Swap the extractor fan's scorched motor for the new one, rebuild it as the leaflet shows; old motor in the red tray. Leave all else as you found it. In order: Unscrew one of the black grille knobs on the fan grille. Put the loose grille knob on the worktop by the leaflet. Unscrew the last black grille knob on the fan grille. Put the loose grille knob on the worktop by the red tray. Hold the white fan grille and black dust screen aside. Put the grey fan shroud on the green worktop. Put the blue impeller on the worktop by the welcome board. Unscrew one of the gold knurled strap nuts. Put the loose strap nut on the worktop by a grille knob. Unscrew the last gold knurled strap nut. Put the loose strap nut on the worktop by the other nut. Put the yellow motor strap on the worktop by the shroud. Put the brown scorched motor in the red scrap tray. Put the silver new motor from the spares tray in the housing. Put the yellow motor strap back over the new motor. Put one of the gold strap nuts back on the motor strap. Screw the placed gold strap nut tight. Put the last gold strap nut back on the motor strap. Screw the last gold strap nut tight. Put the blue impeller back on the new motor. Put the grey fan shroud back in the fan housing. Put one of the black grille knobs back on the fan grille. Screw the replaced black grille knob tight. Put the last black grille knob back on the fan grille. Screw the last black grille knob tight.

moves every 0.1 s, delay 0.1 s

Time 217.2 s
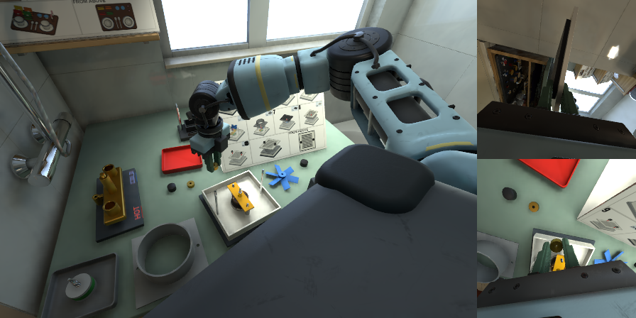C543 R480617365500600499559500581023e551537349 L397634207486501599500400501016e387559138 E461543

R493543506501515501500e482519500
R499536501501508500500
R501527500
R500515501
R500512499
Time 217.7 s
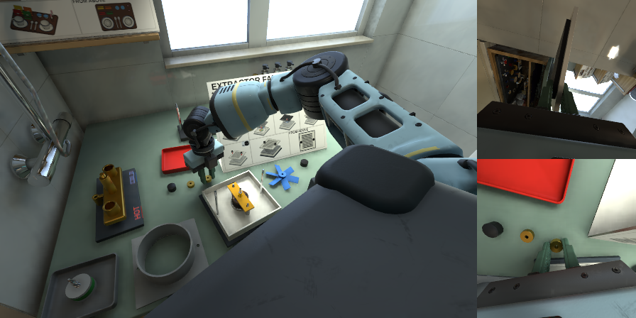C543 R475635369500600500575500566023e541546349 L397634207486501599500400501016e387559138 E461543

R500507499
hold
hold
hold
hold
hold
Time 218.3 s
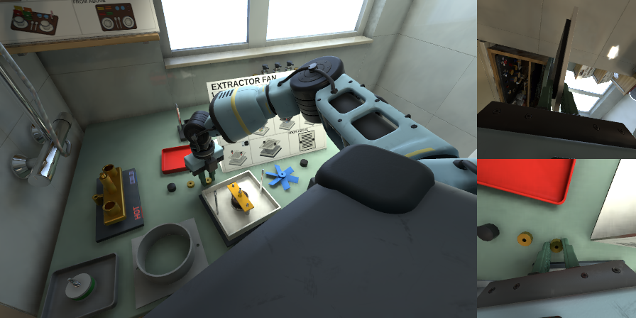C543 R475638369500600500575500566023e540548349 L397634207486501599500400501016e387559138 E461543

hold
hold
R500503500500501500513
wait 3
R501501500
R501497500
R501490500500500500508
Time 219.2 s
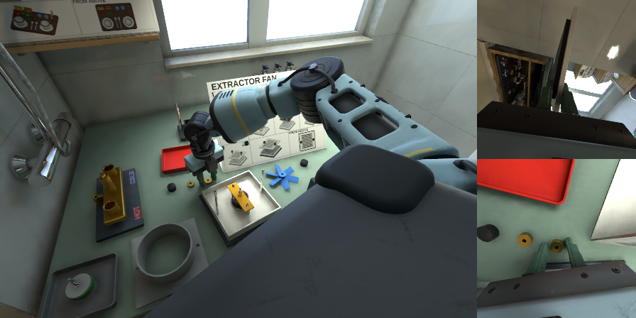C543 R475638369500600500576500565036e540548349 L397634207486501599500400501016e387559138 E461543

R500477500
R501466498500502500500
R506460494500504500500
R513459489499506500500
R523466480499506500500e530477498
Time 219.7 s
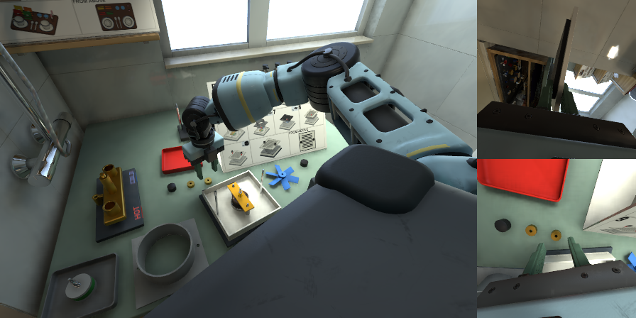C543 R476625368500600500578500563044e545541349 L397634207486500599500400500016e388559138 E461543

R531477473500505500500
R535488469500505500500
R536497467499505499500
R533500470499504499500
R528500474500503500500e528497494
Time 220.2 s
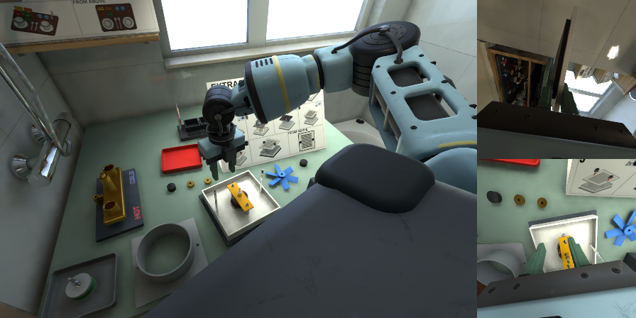C543 R492614354499600500584500555044e564533348 L396634207486501599500400501016e387559138 E461543

R519500482500502500500e519499496
R511500489e511501498
R506501495499501499500
hold
hold
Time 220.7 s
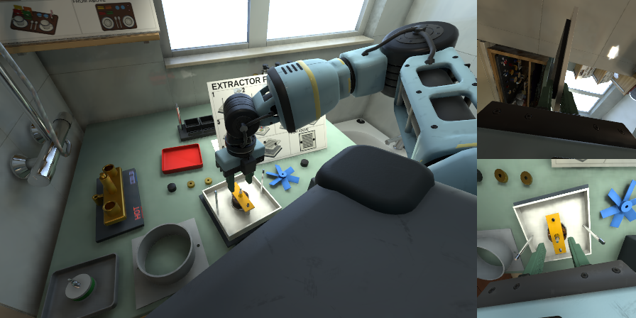C543 R502613345500600500586500552044e574533345 L397634207486501599500400501016e388559137 E461543

hold
hold
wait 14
R501507499500501500500
R501514499e500510501
R500522499e499517502
